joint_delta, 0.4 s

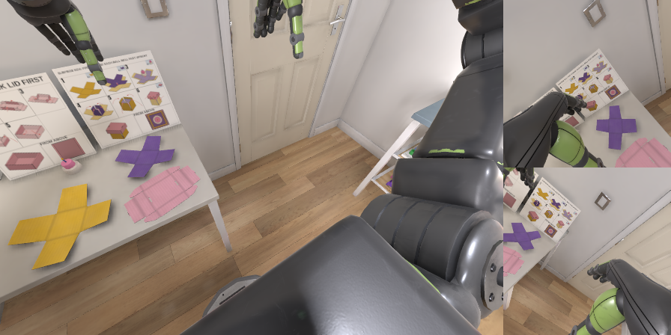R joints 136 64 -89 110 -83 98 -134, 397 -292 1237, 0 1 -100, 100 0 0, 96, tips 15 -12 123, 21 106 124, 4 106 125, -13 107 122, -28 104 102. L joints 103 9 -66 67 61 -98 51, 587 14 1191, 0 1 -100, -100 0 0, 96, tips 15 12 123, 21 -106 124, 4 -106 125, -13 -107 122, -28 -104 102. Torso joints 402. Base. Head -31 52. Camera 83 -47 1364, 53 -32 -79, -52 -85 -1

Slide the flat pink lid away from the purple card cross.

R500497499499499500501500 L499502501500500501499500 B482485481
